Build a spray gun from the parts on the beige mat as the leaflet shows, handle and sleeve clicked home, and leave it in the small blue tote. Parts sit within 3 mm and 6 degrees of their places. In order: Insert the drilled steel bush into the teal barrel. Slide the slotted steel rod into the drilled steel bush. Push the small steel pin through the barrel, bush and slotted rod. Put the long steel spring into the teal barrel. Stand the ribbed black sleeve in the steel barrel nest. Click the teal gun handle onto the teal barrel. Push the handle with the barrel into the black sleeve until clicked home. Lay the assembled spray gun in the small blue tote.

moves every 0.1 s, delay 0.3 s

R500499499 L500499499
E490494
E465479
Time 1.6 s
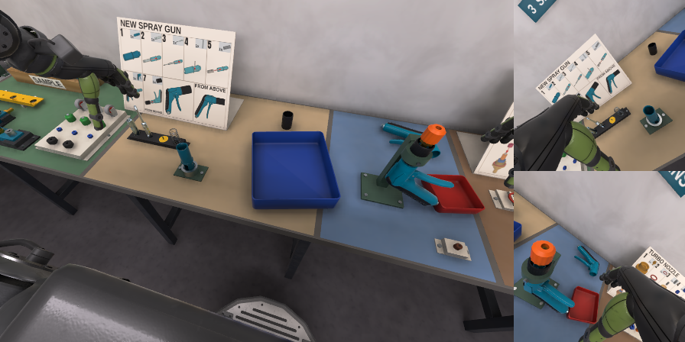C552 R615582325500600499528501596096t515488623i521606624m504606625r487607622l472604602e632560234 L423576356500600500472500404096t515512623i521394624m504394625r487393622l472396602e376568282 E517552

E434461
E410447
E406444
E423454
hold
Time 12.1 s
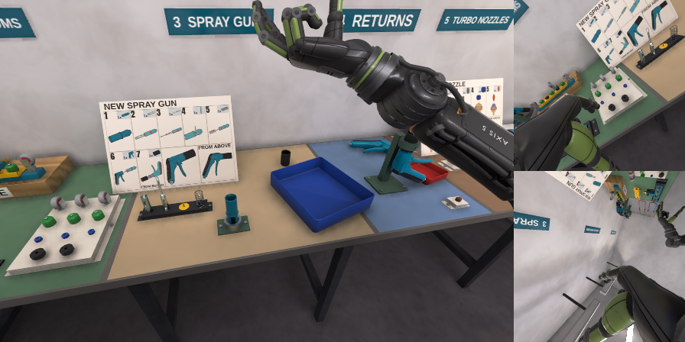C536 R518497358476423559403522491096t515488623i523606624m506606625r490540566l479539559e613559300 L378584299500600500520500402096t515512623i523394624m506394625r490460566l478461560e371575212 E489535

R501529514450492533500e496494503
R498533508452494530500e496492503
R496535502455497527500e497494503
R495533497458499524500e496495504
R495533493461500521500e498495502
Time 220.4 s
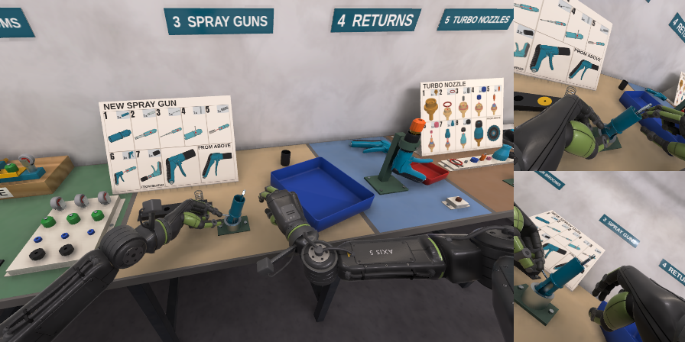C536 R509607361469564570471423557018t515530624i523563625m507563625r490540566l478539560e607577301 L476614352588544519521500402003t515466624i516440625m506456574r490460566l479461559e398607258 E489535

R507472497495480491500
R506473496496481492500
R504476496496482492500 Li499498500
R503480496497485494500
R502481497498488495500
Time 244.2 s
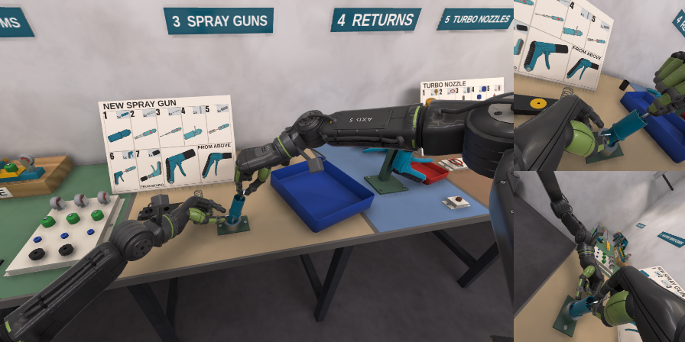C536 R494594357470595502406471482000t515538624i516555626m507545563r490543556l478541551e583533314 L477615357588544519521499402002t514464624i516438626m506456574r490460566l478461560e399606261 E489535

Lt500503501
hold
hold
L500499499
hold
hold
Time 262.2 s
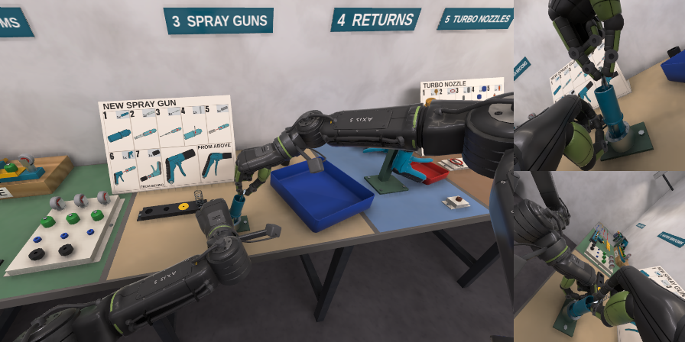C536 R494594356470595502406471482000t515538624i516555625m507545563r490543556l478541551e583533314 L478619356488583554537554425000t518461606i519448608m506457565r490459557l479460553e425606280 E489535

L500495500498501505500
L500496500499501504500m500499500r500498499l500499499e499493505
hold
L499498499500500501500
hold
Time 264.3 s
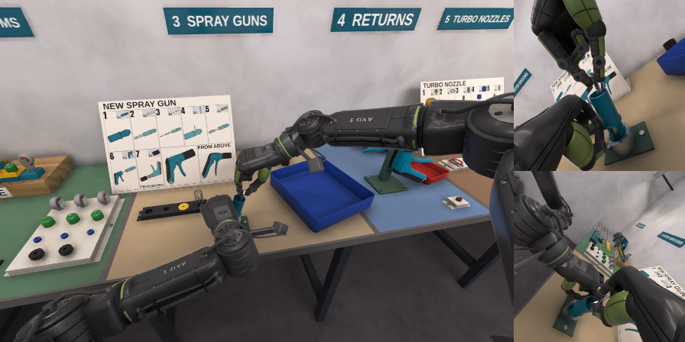C536 R494594356470595502406471482000t516538624i516555625m507545563r490543556l478541551e583533314 L479617357479584550532555422000t517461606i519448608m506455563r490457556l478458551e428603283 E489535

hold
L498499500500504500500
R499499499500501500500 L497499501500507500500
R499499499498507500500 L497499501500506500500
R499498499496513500500
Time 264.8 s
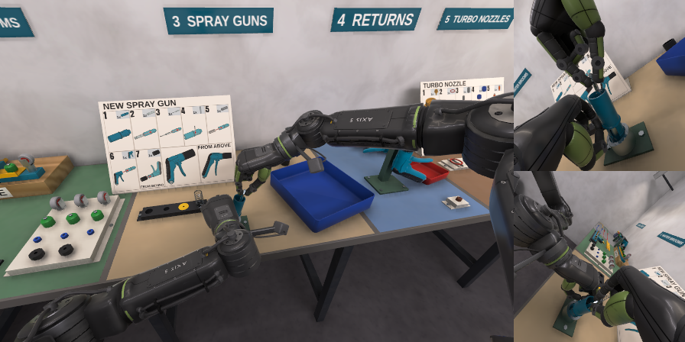C536 R494594356470595502406471482000t516538624i516555625m507545563r490543556l478541551e583533314 L479617357480584551530555422000t517461606i519448608m506455563r490457556l478458551e427603283 E489535

R500498499495515501500 L499498499
R500498499496514501500
R500498499498509500500 L500499499
Rt500508498
L501500500
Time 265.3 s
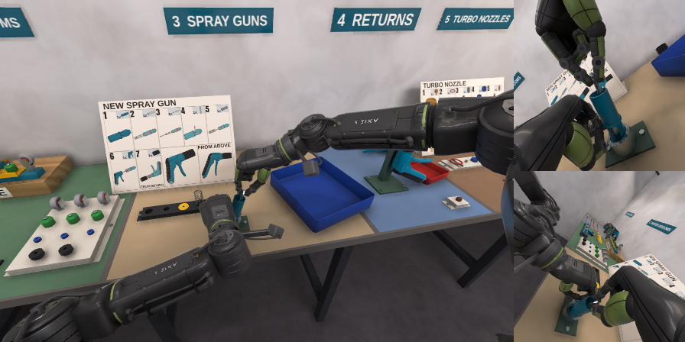C536 R494594357470595502405470504000t516538624i516555625m507545563r490543556l478541551e585530312 L479617357483584552526554420000t517462606i519448608m506455563r490457556l478458551e424603282 E489535

R499499499500500500500
hold
hold
hold
L500499499500502500500
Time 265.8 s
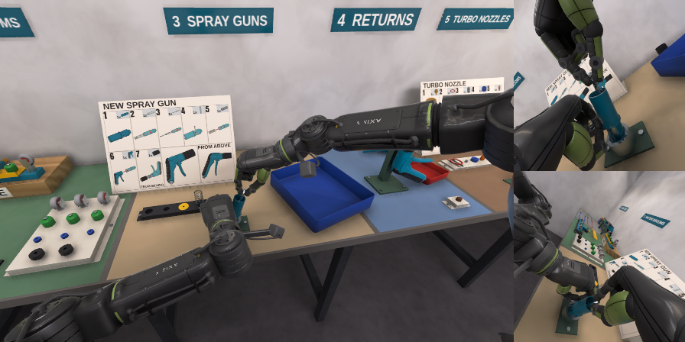C536 R494594356470595502405470507000t515538624i516555625m507545563r490543556l478541551e585529312 L479617357483584552526555420000t517462606i519448608m506455563r490457556l478458551e425603283 E489535

L500498499500504500500
L499498499500505500500
L499498499500506500500
L499498499500506500500
L499499499500506500500
L500499499500506500500
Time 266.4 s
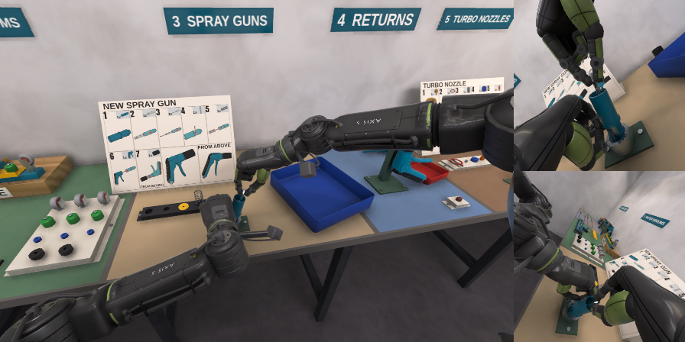C536 R494594356470595502405470507000t515538624i516555625m507545563r490543556l478541551e585529312 L479617357486584553521554419000t517461606i519448608m506455563r490457556l478458551e421603282 E489535

L500499499500504500500
hold
L500499499
L501499499
hold
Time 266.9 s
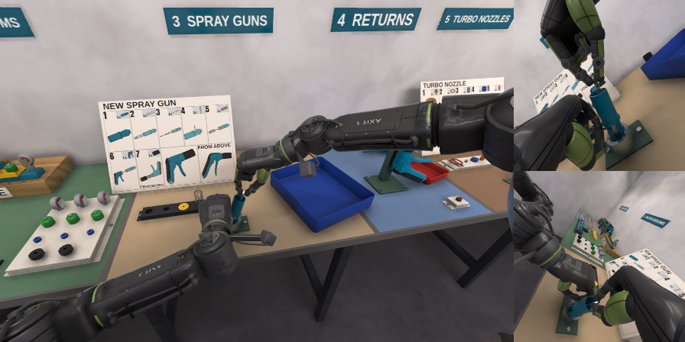C536 R494594356470595502405470507000t515538624i516555625m507545563r490543556l478541551e585529312 L479617357491584553513554417000t517461606i519449608m506455563r490457556l478458551e418602280 E489535

hold
hold
hold
L500499499
Rt502509497
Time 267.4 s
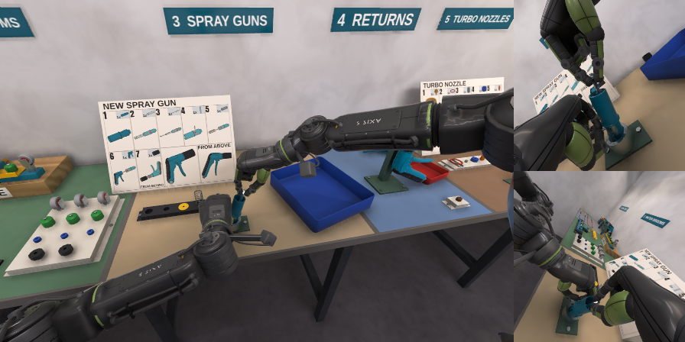C536 R494594356470595502405470507000t515538624i516555625m507545563r490543556l478541551e585529312 L480617357491584553513554417000t517461606i519449608m506455563r490457556l478458551e418602280 E489535

L501500499
hold
hold
L500499499t501497499i500503498r500500501
Lt501498500i500502499m500501502r500501502l501501502
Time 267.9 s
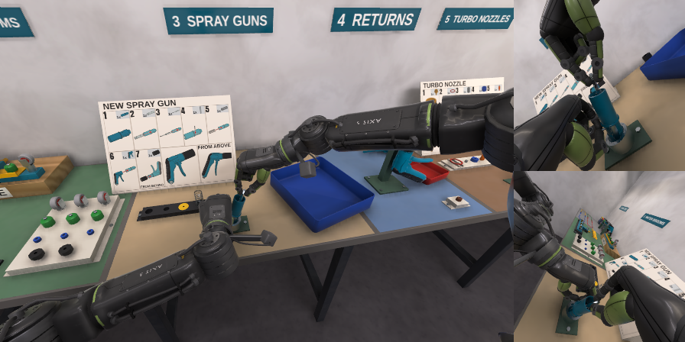C536 R494594356470595502405470507000t516538624i516555625m507545563r490543556l478541551e585529312 L480617357491584553513554417000t517461606i519449608m506455563r490457556l478458551e419602280 E489535

Lm500501503r500501503
Lm500501504r500501503l501501503
hold
hold
Lt500499499i500501499
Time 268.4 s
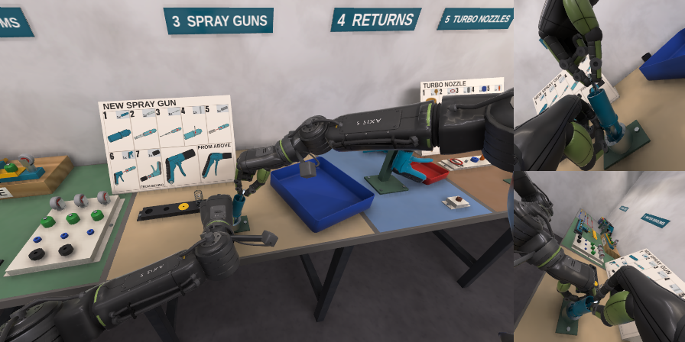C536 R494594356470595502405470507000t516538624i516555625m507545563r490543556l478541551e585529312 L480617357491584553513554417000t518461606i519448608m506456565r490458558l479459553e419602281 E489535

Lt500500499i500501500m500500499r500500499l500500499
L500498499t500502500i500498500
Lt500505500i499496500
Lt500507501i499491500m500500502r500500502l500500501
Lt500503500m500501503r500502503
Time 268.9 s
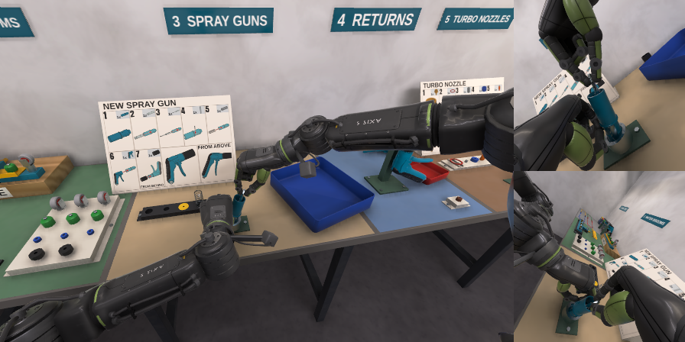C536 R494594356470595502405470507000t516538624i516555625m507545563r490543556l478541551e585529312 L480617357491584553513554417000t518462606i519448608m507456567r490458559l479459554e419602281 E489535

Lm500502504r500502504
Lm500501504r500502503l500500502
Lm500499505r500500502l501502503
Lr500500502l501502503
Lm500499502r500500502l501501503
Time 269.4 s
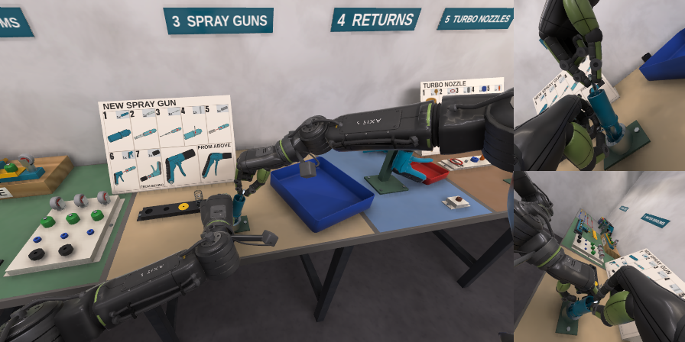C536 R494594356470595502405470507000t516538624i516555625m507545563r490543556l478541551e585529312 L480617357491584553513554417003t518466606i518439608m507458570r490460562l478459554e419602281 E489535

Lr500500502l500500502
Lr500499501
L499499499l500500501
L497499499
L495498498
L493498498
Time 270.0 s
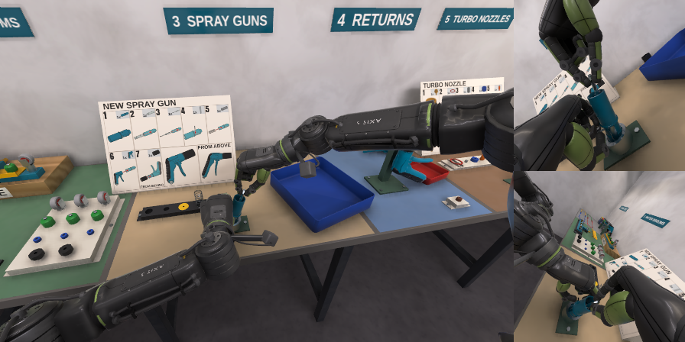C536 R494594356470595502405470507000t516538624i516555625m507545563r490543556l478541551e585529312 L480617357491584553513554417003t518466606i518439608m507457574r490460566l479461559e419602281 E489535

L493498498499501499500e492495499
L493497499497502498500
L494497501494503498500
Rt500508497 L496499504490504497500
L497499505488504496500
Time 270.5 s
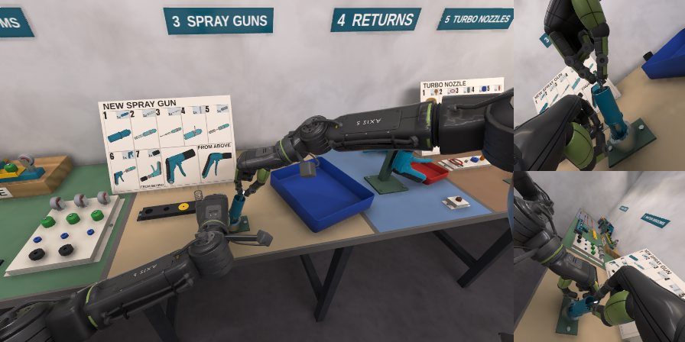C536 R494594356470595502405470507000t516538624i516555625m507545563r490543556l478541551e585529312 L477617357493585552513552416003t518466606i518439608m507457574r490460566l479461559e415601280 E489535

L498499505488504496500
L499499504490504497500
L499499502493503498500
L499499500496501499500
hold
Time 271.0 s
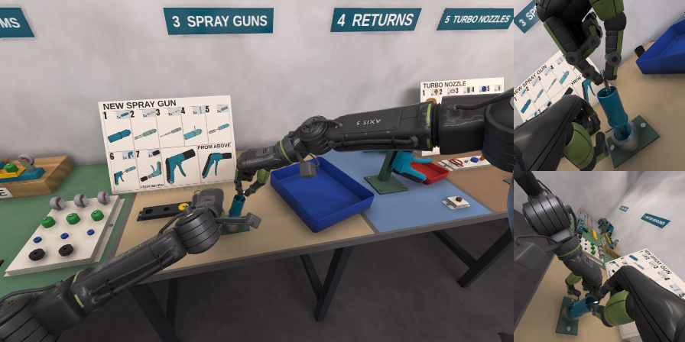C536 R494595356470595502405470507000t515538624i516555625m507545563r490543556l478541551e585529312 L476617359501594535509534407003t518466606i518439608m507457574r490460566l479461559e414597282 E489535

hold
L500499499
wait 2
L500499500
L501499500
L502499500
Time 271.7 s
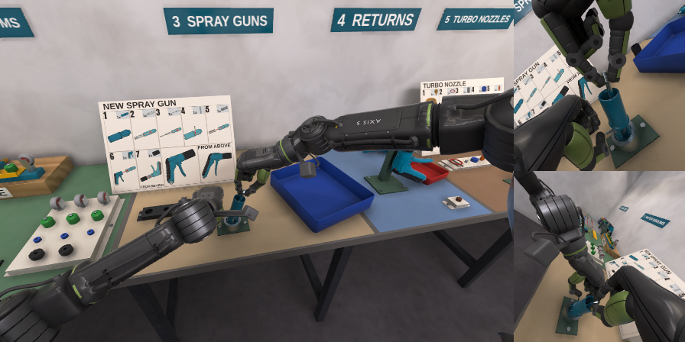C536 R494595356470595502405470507000t515538624i516555625m507545563r490543556l478541551e585529312 L476617359502595531509531405003t518466606i518439608m507457574r490460566l479461559e414596282 E489535

L503499500
L505500500
L505500500
L505500500
L504500500
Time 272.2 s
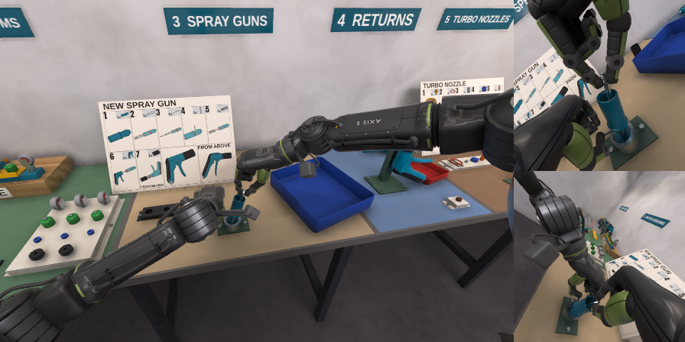C536 R494595356470595502405470507000t515538624i516555625m507545563r490543556l478541551e585529312 L477617360502595531509531405003t518466606i518439608m507457574r490460566l479461559e415596283 E489535

L503499500
hold
L501499499
Lt501501501
hold
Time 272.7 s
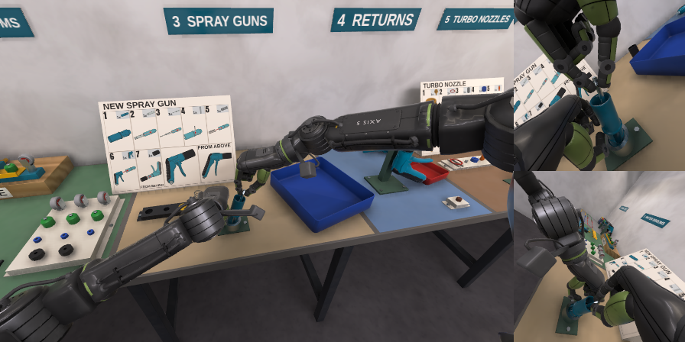C536 R494595356470595502405470507000t515538624i516555625m507545563r490543556l478541551e585529312 L480618360502595531509531405003t517466606i518439608m507457574r490460566l479461559e417596284 E489535

hold
L500499499
L499498499
L498497499
L498496499t502500500
L499494499
L500493499e499494503
L502495499t499500500
